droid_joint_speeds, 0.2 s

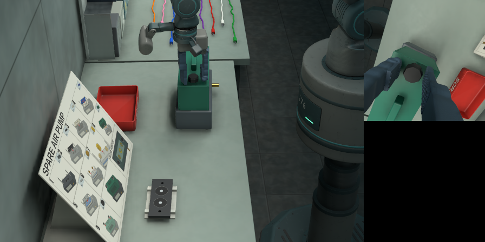R joints 8 27 110 0 42 92, 531 -71 181, 0 0 -100, 98 -18 0, 41. Torso joints 264. Camera 965 1348 1146, -22 -77 -60, -95 30 -2

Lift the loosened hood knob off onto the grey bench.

[0.03, 0.00, 0.01, 0.00, 0.02, 0.75, 0.55, 0.000]
